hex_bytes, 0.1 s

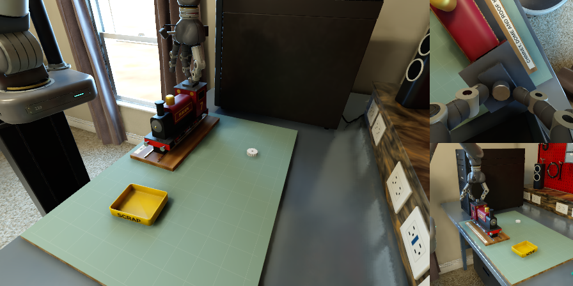R -78 239 796, 0 100 0, -52 0 85, 32, tips 0 -29 176, 30 102 173, 0 26 178, -30 102 173. Base. Camera 456, 1 55 83, 100 -2 0

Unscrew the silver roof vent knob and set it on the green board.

7F37FE7F07FC7FEA73C4D8008008008008367E18008008008008367E1800800800
